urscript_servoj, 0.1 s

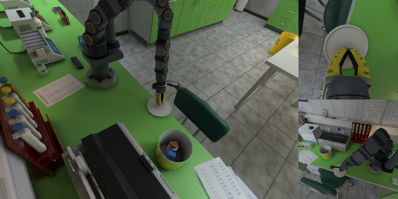R joints -29 17 -22 31 145 2 86, 341 163 38, 36 -13 -93, 22 -95 22, 0. Camera 652 -254 644, -44 47 -76, 62 78 12
servoj([-0.5066, 0.2926, -0.3868, 0.5457, 2.5277, 0.0429, 1.5007])
rq_move(255)

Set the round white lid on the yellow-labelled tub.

servoj([-0.6204, 0.2907, -0.3463, 0.5393, 2.4849, -0.0210, 1.4768])
rq_move(212)
